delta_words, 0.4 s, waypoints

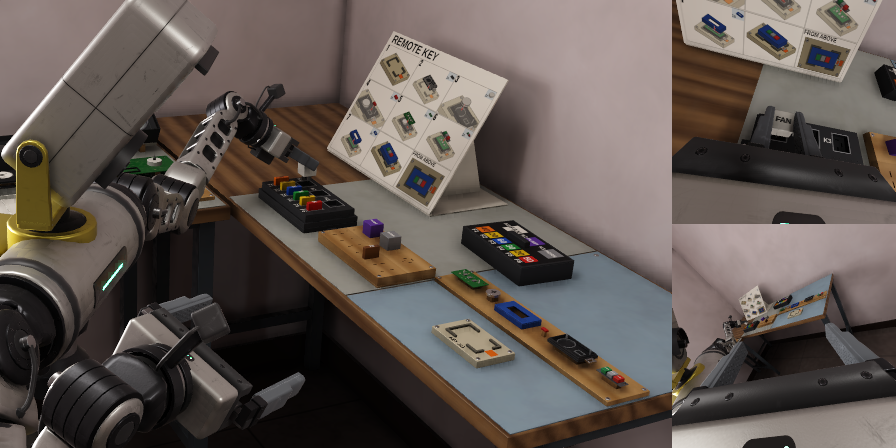R -51 504 928, 50 15 85, 77 37 -52, 110. L -6 710 2074, 73 55 40, 48 0 -88, 27. Base. Camera 792, 3 37 93, 100 -7 0

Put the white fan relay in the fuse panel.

R right 1 L down 12 tipaway 0 close 26 B499500500
